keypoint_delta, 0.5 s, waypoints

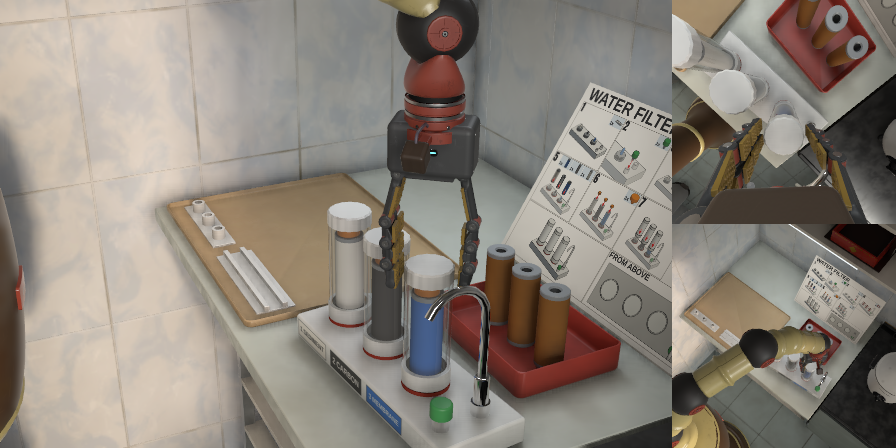R 99 480 906, 0 100 0, 96 0 -28, 66. Base. Camera 1471, -1 42 91, 100 1 0

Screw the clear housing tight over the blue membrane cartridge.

R500500501508500433492500565
